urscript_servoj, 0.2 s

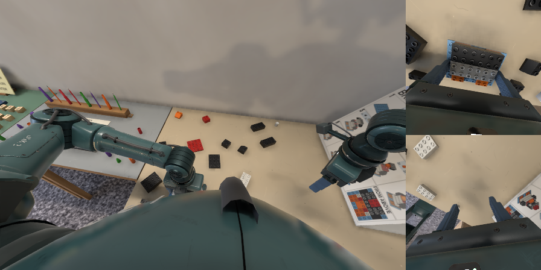R joints 107 72 -121 128 85 -75 7, 342 -290 151, 1 0 -100, 76 -65 1, 70. L joints 64 36 -102 125 58 -82 92, 277 101 29, -1 1 -100, -4 -100 -1, 103. Torso joints 397. Base. Head 10 50. Camera 105 13 561, 63 11 -76, 17 -99 0
servoj([1.8710, 1.2536, -2.1071, 2.2420, 1.4798, -1.3153, 0.1158]) # right
rq_move(93) # right
servoj([1.1198, 0.6228, -1.7784, 2.1841, 1.0079, -1.4280, 1.6074]) # left
rq_move(17) # left
set_torso([0.397])
set_base([0.000, 0.000, 0.0000])
set_head([0.1720, 0.8710])

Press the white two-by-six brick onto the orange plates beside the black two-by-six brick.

servoj([1.8701, 1.2533, -2.1075, 2.2417, 1.4791, -1.3145, 0.1159]) # right
servoj([1.1256, 0.6227, -1.7734, 2.1900, 1.0173, -1.4358, 1.6092]) # left
rq_move(0) # left
